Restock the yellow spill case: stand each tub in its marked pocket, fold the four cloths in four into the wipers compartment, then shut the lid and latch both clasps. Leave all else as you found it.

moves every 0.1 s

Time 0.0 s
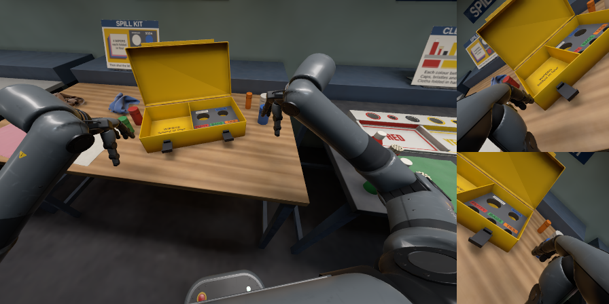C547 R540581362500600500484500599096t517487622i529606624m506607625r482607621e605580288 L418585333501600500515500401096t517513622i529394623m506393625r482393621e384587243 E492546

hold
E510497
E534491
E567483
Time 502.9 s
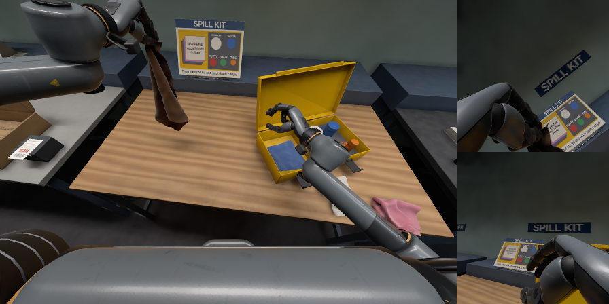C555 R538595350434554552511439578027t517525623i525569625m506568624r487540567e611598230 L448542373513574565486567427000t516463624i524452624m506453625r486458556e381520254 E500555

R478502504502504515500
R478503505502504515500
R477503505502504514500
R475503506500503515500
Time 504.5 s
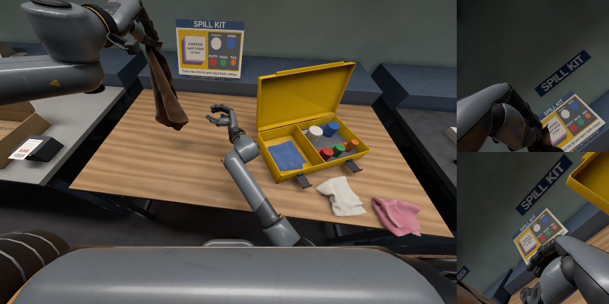C555 R484604368409507541540488591027t517525623i525569625m506568624r487540567e550622245 L448542373513574566486567427000t516463624i524452624m506453625r486458556e381520254 E500555

R474506510494497508500e488496515
R480504507495498506500
R487503505496499504500
R493501503498499503500
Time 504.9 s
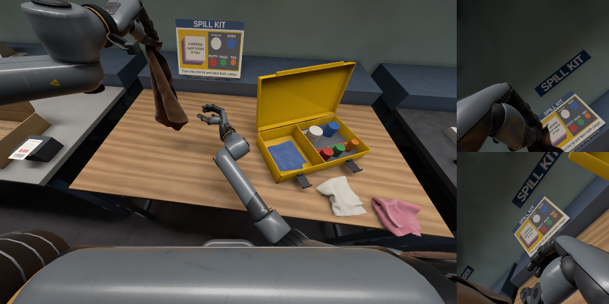C555 R475606371407501538538500593027t517525623i525569625m506568624r487540567e545620250 L448542373513574565486567427000t516463624i524452624m506453625r486458556e381520254 E500555

R497501501
hold
hold
hold
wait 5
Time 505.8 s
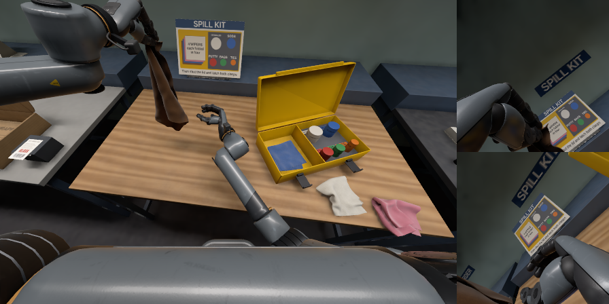C555 R474606372407500537537500593027t517525623i525569625m506568624r487540567e544620250 L448542373513574565486567427000t516463624i524452624m506453625r486458556e381520254 E500555

Re505500502
R501500500
Re509500505
hold
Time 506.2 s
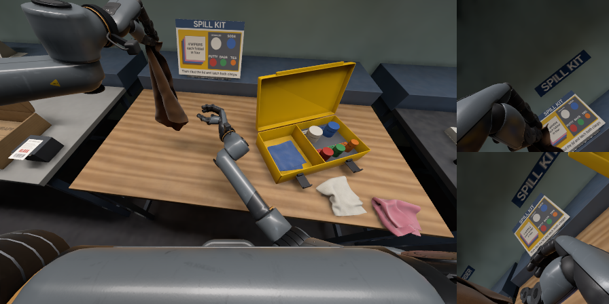C555 R474606372407500537537500593027t517525623i525569625m506568624r487540567e547620252 L448542373513574566486567427000t516463624i524452624m506453625r486458556e381520254 E500555

Re510500506
hold
R498500501499500499500e507499507
R494499502e504498508
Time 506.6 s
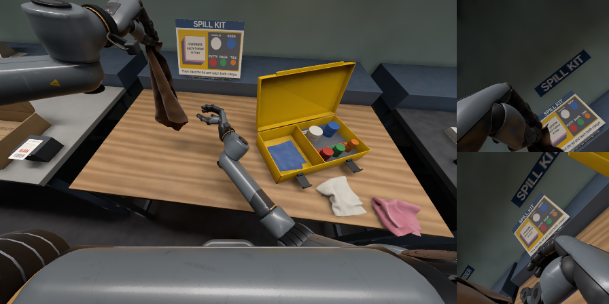C555 R474606372407501537537500593027t517525623i525569625m506568624r487540567e550620254 L448542373513574565486567427000t516463624i524452624m506453625r486458556e381520254 E500555

R490500504499501498500e500497510
R485499505499502496500e499496513
R482498506498502496500e500495517
R482499507498502496500e499494518
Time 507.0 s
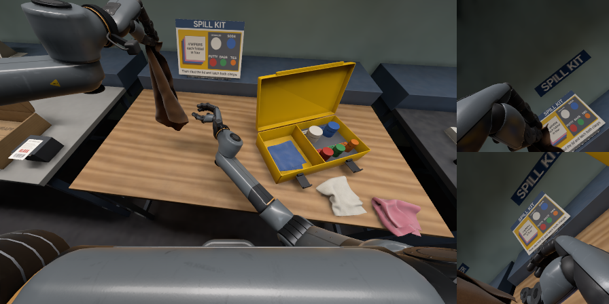C555 R468606374408506539539500592027t517525623i525569625m506568624r487540567e550618260 L448542373513574565486567427000t516463624i524452624m506453625r486458556e381520254 E500555

R482499507498501496500e499492519
R483498506498501496500e498492518
R485499505499502496500e497493516
R488500504499501496500e498494513
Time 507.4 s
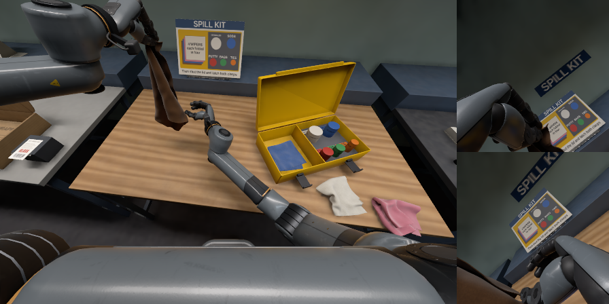C555 R461605376409511541541500591027t517525623i525569625m506568624r487540567e548615267 L448542373513574566486567427000t516463624i524452624m506453625r486458556e381520254 E500555

R493500503e500495509
Re501498504
R500500500500501500500
hold
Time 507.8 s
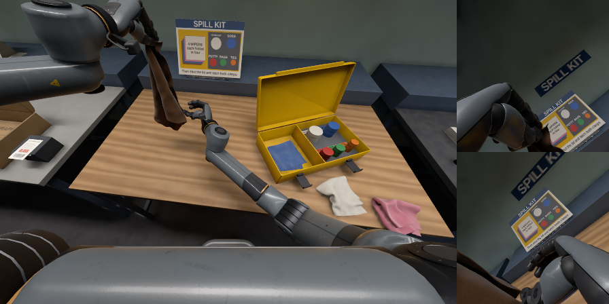C555 R459606377410514541542500591027t517525623i525569625m506568624r487540567e548614269 L448542373513574565486567427000t516463624i524452624m506453625r486458556e381520254 E500555

hold
hold
hold
hold
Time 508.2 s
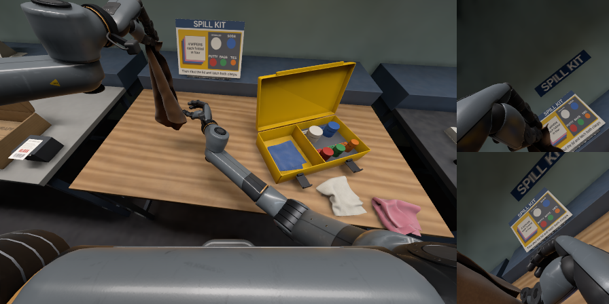C555 R459606377410514542542500591027t517525623i525569625m506568624r487540567e548614269 L448542373513574565486567427000t516463624i524452624m506453625r486458556e381520254 E500555

hold
hold
hold
R499498496
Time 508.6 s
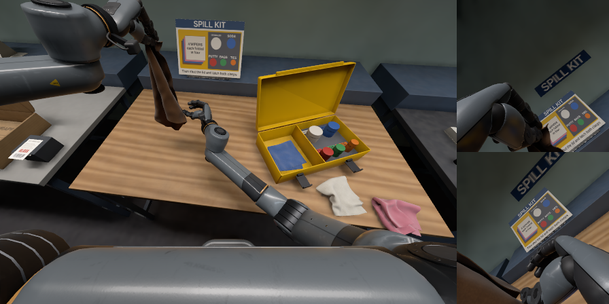C555 R459606377410514542542500591027t517525623i525569625m506568624r487540567e548614269 L448542373513574566486567427000t516463624i524452624m506453625r486458556e381520254 E500555

R498497494
R496498495e503499503
R493499499e502496507
R491500503e498495509
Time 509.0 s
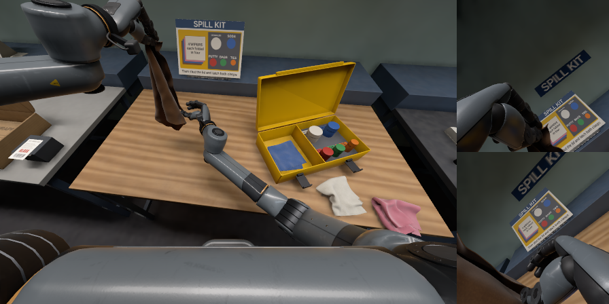C555 R457605376410514542542500591027t517525623i525569625m506568624r487540567e548614270 L448542373513574566486567427000t516463624i524452624m506453625r486458556e381520255 E500555

R491501504e496495509
R491501504e497495508
R492500503e498495508
R496500502e499497505
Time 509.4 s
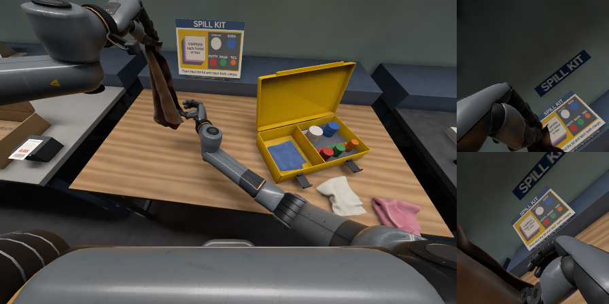C555 R453605377410514542542500591027t517525623i525569625m506568624r487540567e547611273 L448542373513574565486567427000t516463624i524452624m506453625r486458556e381520254 E500555

Re500499501
hold
hold
hold
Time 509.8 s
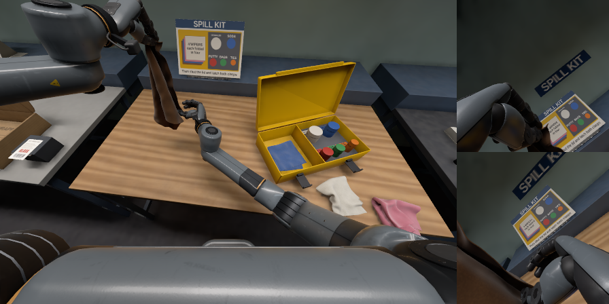C555 R453605378410514542542500591027t517525623i525569625m506568624r487540567e547611274 L448542373513574566486567427000t516463624i524452624m506453625r486458556e381520254 E500555

hold
hold
hold
hold
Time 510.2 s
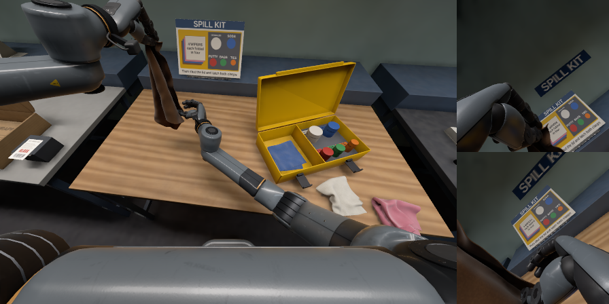C555 R453605378410514542542500591027t517525623i525569625m506568624r487540567e547611274 L448542373513574565486567427000t516463624i524452624m506453625r486458556e381520254 E500555

hold
hold
hold
hold
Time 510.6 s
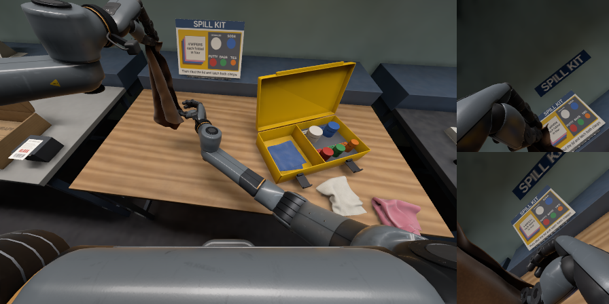C555 R453605378410514542542500591027t517525623i525569625m506568624r487540567e547611274 L448542373513574565486567427000t516463624i524452624m506453625r486458556e381520254 E500555

hold
hold
hold
hold
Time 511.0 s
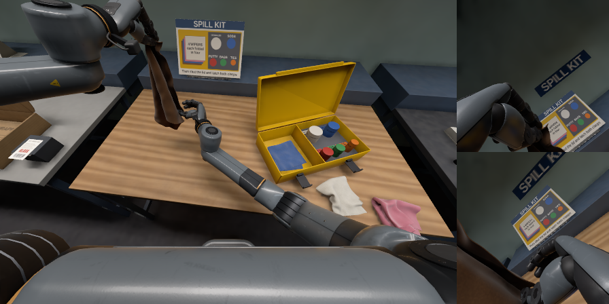C555 R453605378410514542542500591027t517525623i525569625m506568624r487540567e547611274 L448542373513574565486567427000t516463624i524452624m506453625r486458556e381520254 E500555

hold
hold
hold
hold
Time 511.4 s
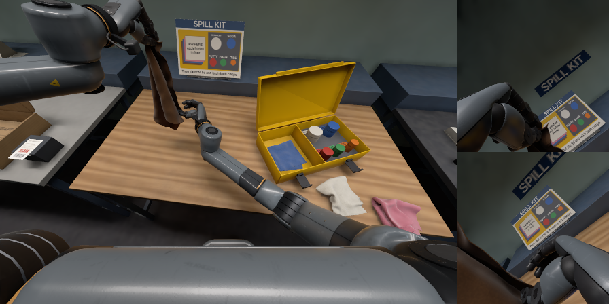C555 R453605378410514542542500591027t517525623i525569625m506568624r487540567e547611274 L448542373513574565486567427000t516463624i524452624m506453625r486458556e381520254 E500555

hold
hold
hold
hold
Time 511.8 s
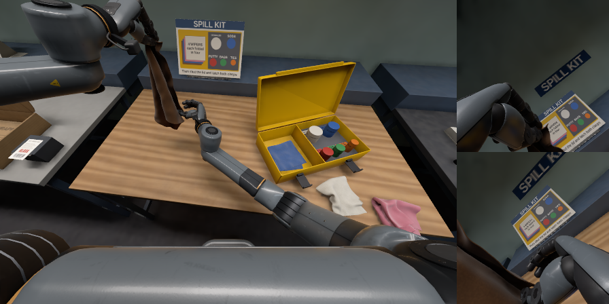C555 R453605378410514542542500591027t517525623i525569625m506568624r487540567e547611274 L448542373513574565486567427000t516463624i524452624m506453625r486458556e381520254 E500555

hold
hold
hold
hold
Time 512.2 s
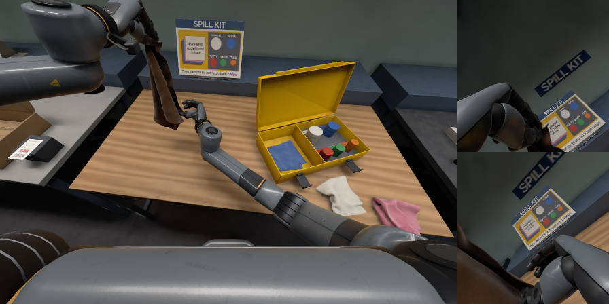C555 R453605378410514542542500591027t517525623i525569625m506568624r487540567e547611274 L448542373513574565486567427000t516463624i524452624m506453625r486458556e381520254 E500555

hold
hold
hold
hold
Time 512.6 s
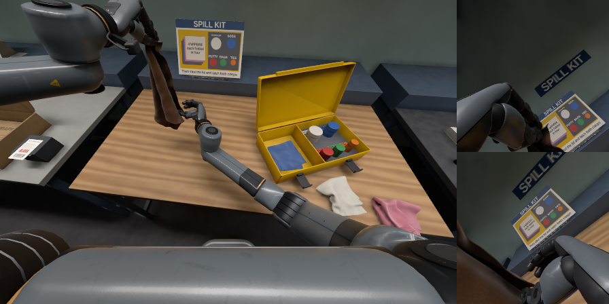C555 R453605378410514542542500591027t517525623i525569625m506568624r487540567e547611274 L448542373513574565486567427000t516463624i524452624m506453625r486458556e381520254 E500555

hold
hold
hold
hold
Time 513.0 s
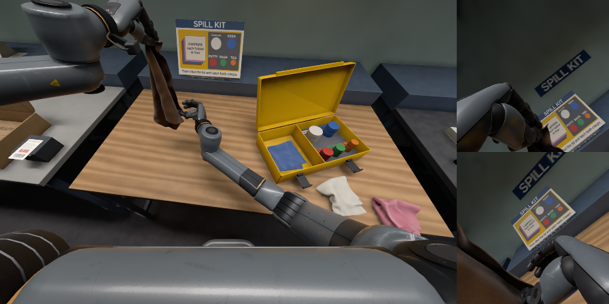C555 R453605378410514542542500591027t517525623i525569625m506568624r487540567e547611274 L448542373513574565486567427000t516463624i524452624m506453625r486458556e381520254 E500555

hold
hold
hold
hold
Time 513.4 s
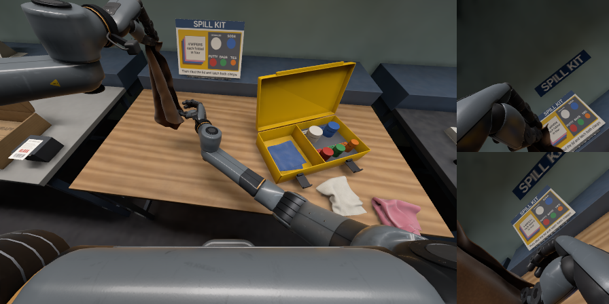C555 R453605378410514542542500591027t517525623i525569625m506568624r487540567e547611274 L448542373513574565486567427000t516463624i524452624m506453625r486458556e381520254 E500555

hold
R499500500t500503500i500496500m500497500
R497500501t500505500i499494500m500496500e501497505
R496500501m500496500
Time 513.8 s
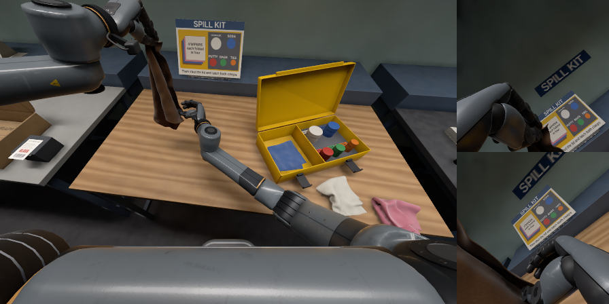C555 R452605378410514542542500591022t517527623i525565625m506566624r487540567e547611274 L448542373513574566486567427000t516463624i524452624m506453625r486458556e381520254 E500555

R497500501t500504500i499494499m500496500
Rt500503500i499494499m500496500
R499500500t500503500i500495500m500496500
Rt500503500i500497500m500495500
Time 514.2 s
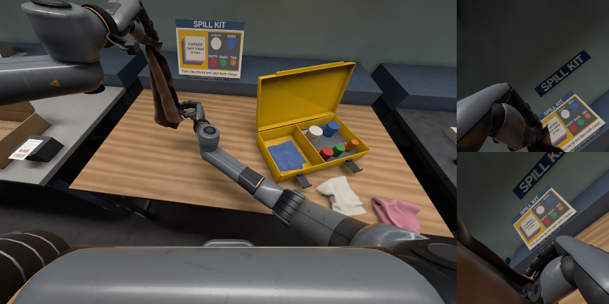C555 R451605378410514542542500591010t517532623i524558624m506560624r487540567e546610275 L448542373513574565486567427000t516463624i524452624m506453625r486458556e381520254 E500555

Rt500504500i500496500m500495500
Ri500496500m500495500
Rt500504500i500496500m500495500
Rt500504500i500495500m500495500
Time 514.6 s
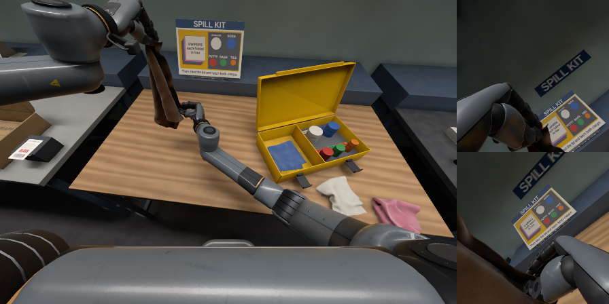C555 R451605378410514542542500591002t517536623i524554625m506555625r487540567e546610275 L448542373513574565486567427000t516463624i524452624m506453625r486458556e381520254 E500555

Rt500504500i500495500m500495500
Rt500504500i500495499m500495500
Rt500505500m500496500
hold
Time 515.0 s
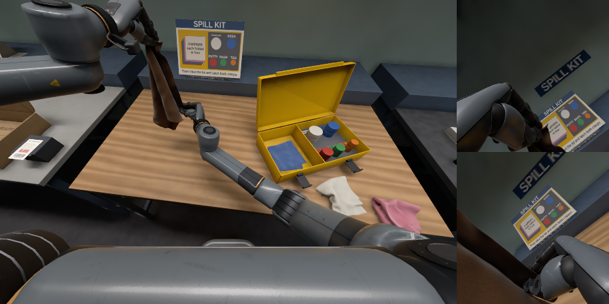C555 R451605378410514542542500591000t517537624i524552625m506550625r487540567e546610275 L448542373513574565486567427000t516463624i524452624m506453625r486458556e381520254 E500555

Rt501509497i500494498m500496498r500500499
Rt502516495i499490497m500492496r500500497
Rt502521492i499488495m500490494
Rr500500497
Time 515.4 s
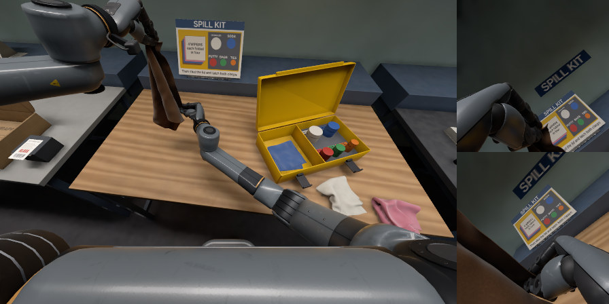C555 R451605378410514542542500591000t516538624i524549624m506549625r487540564e546610275 L448542373513574565486567427000t516463624i524452624m506453625r486458556e381520254 E500555

Rr500500497
Ri499490496r500500497
Rr500500497
Rr500500497
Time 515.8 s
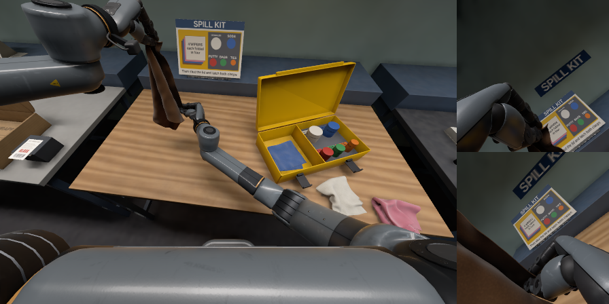C555 R451605378410514542542500591000t516538624i524549624m506549625r487540561e546610275 L448542373513574565486567427000t516463624i524452624m506453625r486458556e381520254 E500555

hold
Rr500501498
Rr500501498
hold
Rr500501499
hold
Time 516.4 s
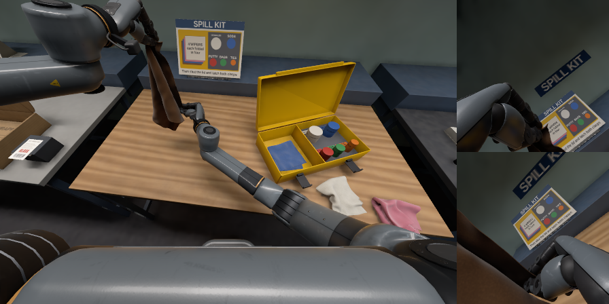C555 R451605378410514542542500591000t516538624i524549624m506549625r487542557e546610275 L448542373513574565486567427000t516463624i524452624m506453625r486458556e381520254 E500555

R503498498500500499500r500501499 L500501499499501500500
R506496496500500497500 L499502498498502499500
R512494493500500494500 L498503497497503498500
R516491490501500492500 L498505497495504498500
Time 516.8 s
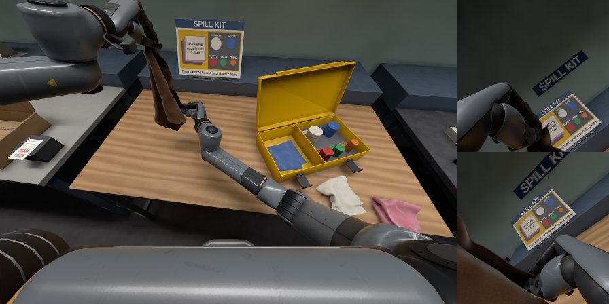C555 R453604377411517542542499591000t516538624i524549624m506549625r486543556e550611275 L448543373515575564485566426000t516463624i524452624m506453625r486458556e381520253 E500555

R520490487501501490500 L497507496493505497500
R522488485500501488500e531497505 L496508495492505496500
R523487484500501487500e532495506 L496508495492506495500
R523487484501500488500e529494505 L496509495492506495500
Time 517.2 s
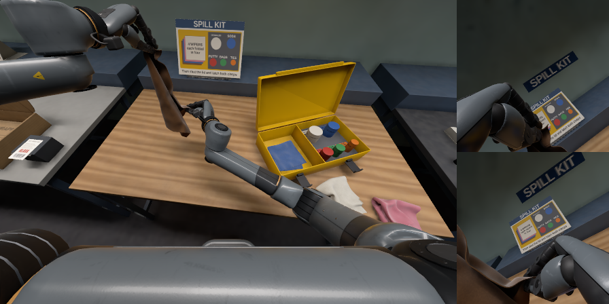C555 R463600370416532543542490590000t516538624i524549624m506549625r486543556e563610277 L447546371526581553482558420000t516463624i524452624m506452625r486458556e380520251 E500555

R523488484501500488500e527494503 L495509495491506496500
R523487484500501487500e525492503 L496509495491506496500
R522487484500501487500e523492503 L497510494491507495500
R522487484501501487500e522492503 L496511493491507495500
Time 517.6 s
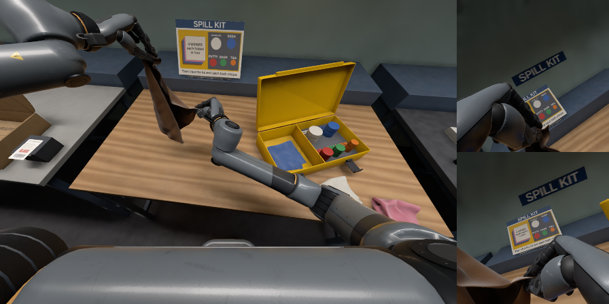C555 R472596364423545544541483590000t516538624i524549624m506549625r486543556e574607277 L445550368535584541479550416000t516463624i524452624m506452625r486458556e380520249 E500555

R521488483501501487500e520492502 L496512493491506496500
R519488482501500488500e517492502 L497512493491506496500
R517489482501500488500e515492503 L498513492491507496500
R515490481500501487500e512492504 L498514491491507495500
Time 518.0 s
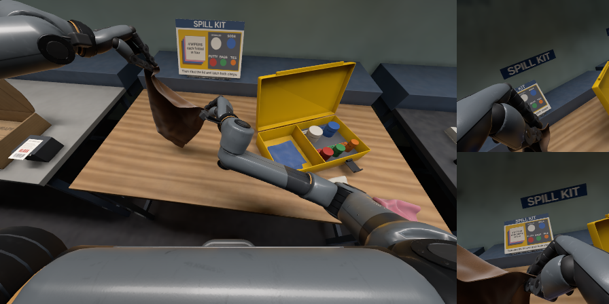C555 R482591356434559546537473589000t516538624i524549624m506549625r486543556e582604278 L443555365545585526474540412000t515463624i524452624m506452625r486458556e380519249 E500555

R513490480500501487500 L497515490491507495500
R511491479501501488500 L496515490492507495500
R509491477501501488500 L496515490492507495500
R508492477501501487500 L497515490491507495500
